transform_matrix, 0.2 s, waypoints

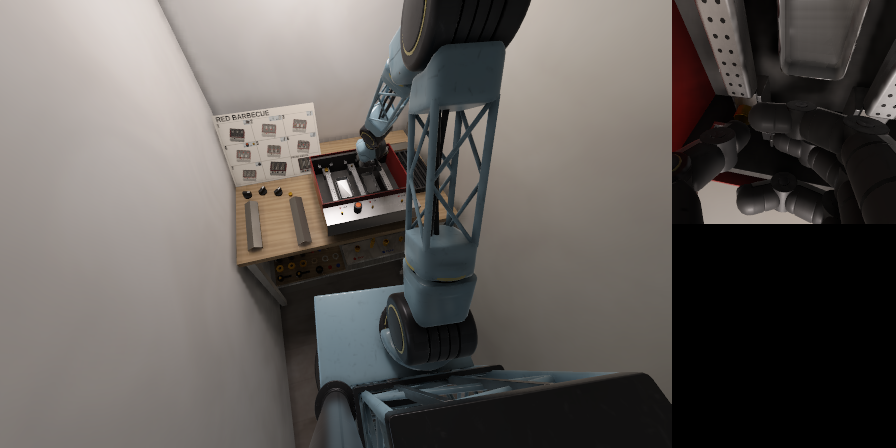R 777 -51 99, 48 -11 -87, -7 98 -17, 21, tips 0 -43 176, 30 -16 151, 0 1 171, -30 -24 134. Base. Camera 9 195 795, 53 -7 -84, -13 -99 0
matrix: -0.876 -0.069 0.477 0.777 -0.139 0.984 -0.114 -0.051 -0.461 -0.166 -0.872 0.099; gripper: 0.021; thumb: 0.000 -0.043 0.176; index: 0.030 -0.016 0.151; middle: 0.000 0.001 0.171; ring: -0.030 -0.024 0.134
base: 0.000 0.000 0.000

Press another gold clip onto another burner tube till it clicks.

matrix: -0.876 -0.094 0.473 0.777 -0.167 0.979 -0.115 -0.043 -0.452 -0.180 -0.874 0.097; gripper: 0.020; thumb: 0.000 -0.042 0.175; index: 0.030 -0.016 0.152
